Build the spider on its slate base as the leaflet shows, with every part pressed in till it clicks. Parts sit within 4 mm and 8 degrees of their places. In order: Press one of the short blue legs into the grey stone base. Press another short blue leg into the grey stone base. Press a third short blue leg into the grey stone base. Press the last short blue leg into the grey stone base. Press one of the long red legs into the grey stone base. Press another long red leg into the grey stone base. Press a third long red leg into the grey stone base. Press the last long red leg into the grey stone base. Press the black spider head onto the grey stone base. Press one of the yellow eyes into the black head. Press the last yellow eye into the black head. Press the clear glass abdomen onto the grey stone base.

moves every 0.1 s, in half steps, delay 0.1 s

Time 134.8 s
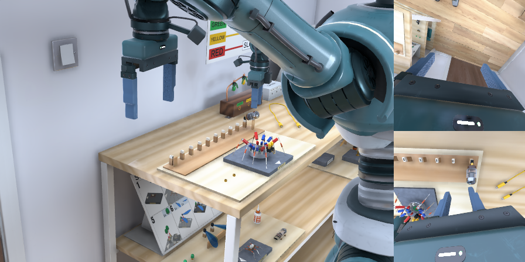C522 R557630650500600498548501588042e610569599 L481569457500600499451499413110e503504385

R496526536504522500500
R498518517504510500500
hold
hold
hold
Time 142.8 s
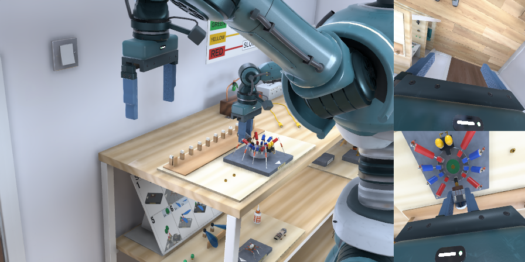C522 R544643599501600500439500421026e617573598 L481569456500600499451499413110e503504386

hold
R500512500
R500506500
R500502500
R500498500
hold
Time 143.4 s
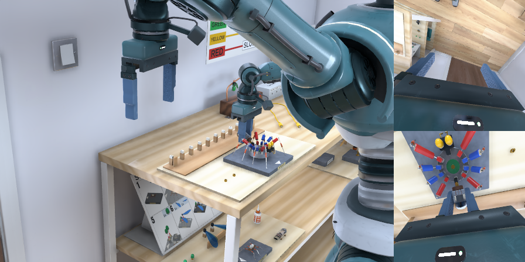C522 R544643599500600500439500421026e617572598 L481569456500600499451499413110e503504385

hold
R498498499500500500510
R498498499501500498507
hold
hold
R502496501
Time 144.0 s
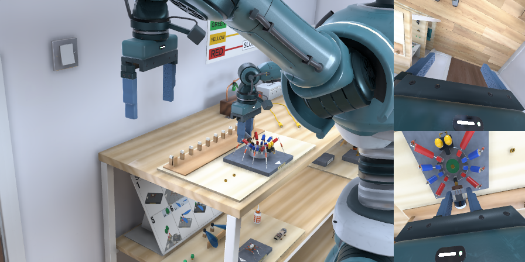C522 R544642599501600500439501421033e616572598 L480569456500600499451499413110e503504385

R502488501
R500474500
R502458501
R507440499500500500527
R517428497
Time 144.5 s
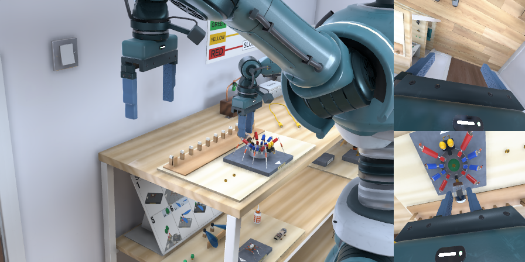C522 R544634599501600500439501421034e618569599 L480569457500600499451499413110e503504385

R528426493
R537430491
R540442491499500502500
R537456493
R527472495
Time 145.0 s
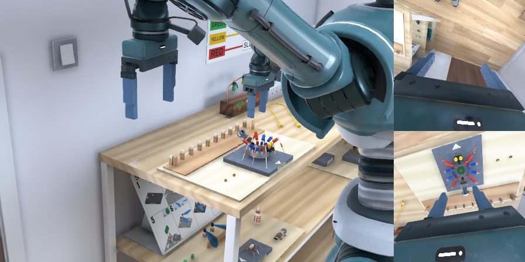C522 R553617597500600500439500420060e628560600 L481569456500600499451499413110e503504385

R518484495
R510492498
hold
hold
hold
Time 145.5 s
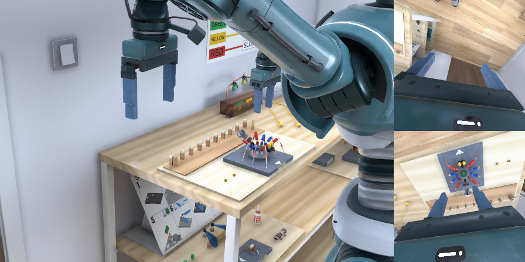C522 R556615596500600500439500420060e630558600 L481569456500600499451499413110e503504385

hold
hold
hold
hold
hold
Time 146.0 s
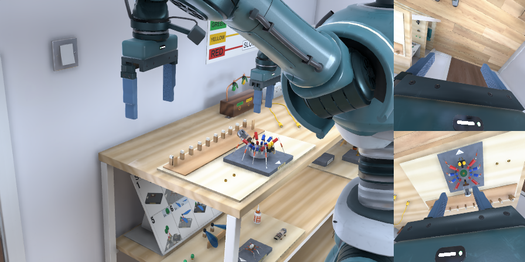C522 R555615596500600500439500420060e630558600 L481569456500600499451499413110e503504385

hold
hold
hold
hold
hold
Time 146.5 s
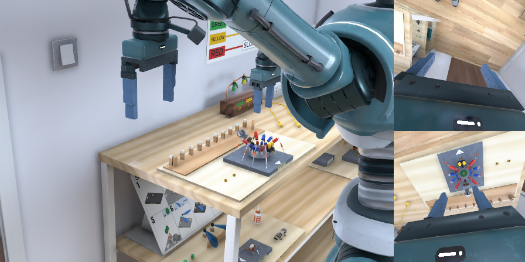C522 R555615596500600500439500420060e630558600 L481569456500600499451499413110e503504385

done
